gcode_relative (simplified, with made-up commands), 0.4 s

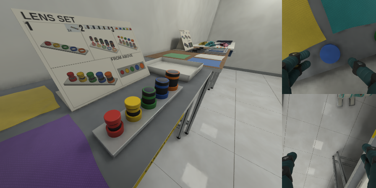R 412 -295 255, 1 0 -100, 0 100 0, 126, tips 0 -75 146, 12 74 147, -12 74 147. L 201 720 52, 0 -1 -100, -70 71 -1, 76, tips 0 47 146, 12 -46 146, -12 -45 147. Base. Head 20 32. Camera 189 31 209, 80 29 -53, 34 -94 0

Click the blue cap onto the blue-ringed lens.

T2 G91 G1 X-0.3 Y0.5 Z-6.2 A0.0 B0.0 C4.0 S76.2
